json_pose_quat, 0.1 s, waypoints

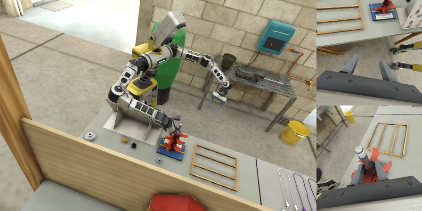R 517 -260 212, 45 57 -68, 78 -62 0, 33. L 576 145 219, -1 -50 -87, -100 1 0, 60. Base. Camera 812 -1104 1169, -37 65 -66, 76 62 18
{"right": {"position": [0.517, -0.260, 0.212], "rotation": [0.174, -0.825, -0.400, -0.360], "gripper": 0.033}, "left": {"position": [0.576, 0.145, 0.219], "rotation": [0.184, 0.680, -0.686, 0.182], "gripper": 0.060}, "base": [0.000, 0.000, 0.000]}

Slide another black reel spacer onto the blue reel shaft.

{"right": {"position": [0.517, -0.259, 0.213], "gripper": 0.060}, "left": {"position": [0.576, 0.144, 0.219], "rotation": [0.186, 0.682, -0.683, 0.183]}}
